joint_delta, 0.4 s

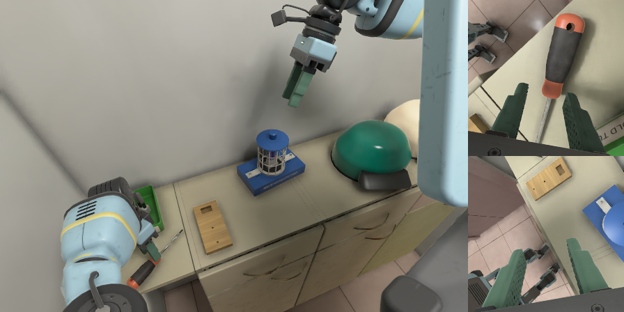R joints 139 21 -91 72 -50 86 0, 507 -36 389, 0 44 -90, 83 -50 -24, 46. L joints 117 38 -120 59 115 -86 127, 561 372 56, -24 -4 -97, 90 37 -24, 39. Torso joints 469. Base. Camera 176 323 690, 61 -37 -71, -57 -82 -6

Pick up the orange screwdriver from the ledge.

R500500500500500500500500 L466494505486491524494500 B500500500
